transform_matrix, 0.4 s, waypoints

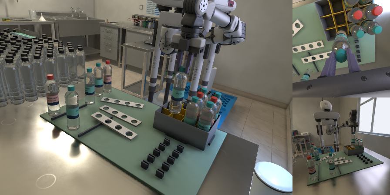R 617 251 308, 1 0 -100, -1 100 0, 25. Base. Camera 1297 517 513, -77 -47 -43, -56 82 11
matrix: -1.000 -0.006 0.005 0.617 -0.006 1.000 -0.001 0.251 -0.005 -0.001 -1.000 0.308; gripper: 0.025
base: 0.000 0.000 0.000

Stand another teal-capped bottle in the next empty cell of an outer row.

matrix: -1.000 -0.005 0.005 0.607 -0.005 1.000 -0.002 0.261 -0.005 -0.002 -1.000 0.308; gripper: 0.001
